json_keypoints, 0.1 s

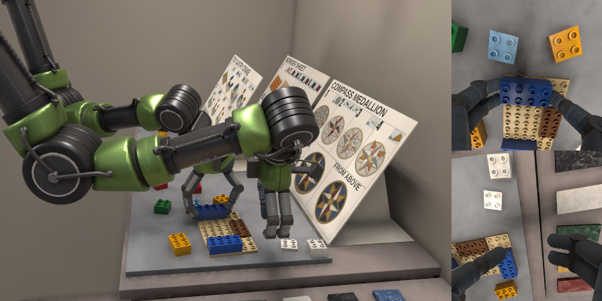R 585 -231 90, 0 0 -100, -4 -100 0, 48, tips 0 -33 129, 12 32 130, -12 32 131. L 507 -54 42, 0 -3 -100, 100 7 0, 57, tips 0 35 144, 12 -38 145, -12 -39 146. Base. Camera 375 -915 495, 17 92 -34, 99 -17 3
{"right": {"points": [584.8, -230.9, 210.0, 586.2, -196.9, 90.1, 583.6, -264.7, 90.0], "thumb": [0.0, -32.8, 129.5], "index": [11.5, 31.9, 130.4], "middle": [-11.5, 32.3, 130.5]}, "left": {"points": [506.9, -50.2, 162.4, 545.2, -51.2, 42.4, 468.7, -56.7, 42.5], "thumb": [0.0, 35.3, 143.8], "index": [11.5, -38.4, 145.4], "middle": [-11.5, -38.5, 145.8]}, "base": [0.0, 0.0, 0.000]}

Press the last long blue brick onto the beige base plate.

{"right": {"points": [586.9, -231.2, 208.9, 588.0, -197.0, 89.0, 585.4, -265.0, 88.9], "thumb": [0.0, -32.4, 129.6], "index": [11.5, 31.5, 130.5], "middle": [-11.5, 32.4, 130.3]}, "left": {"points": [505.8, -48.6, 144.9, 535.6, -49.4, 24.6, 473.5, -53.8, 25.4], "thumb": [0.0, 1.9, 132.6], "index": [11.5, -9.0, 138.8], "middle": [-11.5, -8.2, 138.8]}, "base": [0.0, -0.1, 0.000]}
